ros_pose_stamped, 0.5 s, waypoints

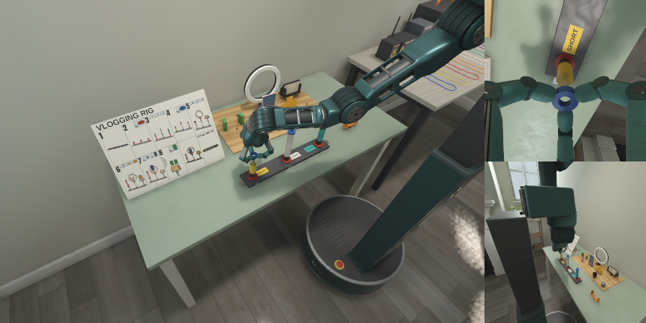R 300 500 132, 0 -1 -100, -98 20 0, 24, tips 0 -21 135, 17 10 136, -17 10 136. Base. Camera -229 865 846, 56 -34 -76, -51 -86 0
pose: {position: {x: 0.2999, y: 0.4995, z: 0.1321}, orientation: {x: 0.631, y: -0.776, z: 0.003, w: 0.003}}
gripper: {position: 0.0238}
thumb: {thumb_x: 0.0000, thumb_y: -0.0209, thumb_z: 0.1350}
index: {index_x: 0.0174, index_y: 0.0100, index_z: 0.1356}
middle: {middle_x: -0.0170, middle_y: 0.0098, middle_z: 0.1355}
base: {forward: 0.0000, left: 0.0000, turn_left: 0.000}

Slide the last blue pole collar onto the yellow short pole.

pose: {position: {x: 0.3001, y: 0.4997, z: 0.1257}, orientation: {x: 0.631, y: -0.776, z: 0.000, w: -0.004}}
gripper: {position: 0.0091}
thumb: {thumb_x: 0.0000, thumb_y: -0.0147, thumb_z: 0.1314}
index: {index_x: 0.0068, index_y: 0.0033, index_z: 0.1288}
middle: {middle_x: -0.0063, middle_y: 0.0040, middle_z: 0.1287}
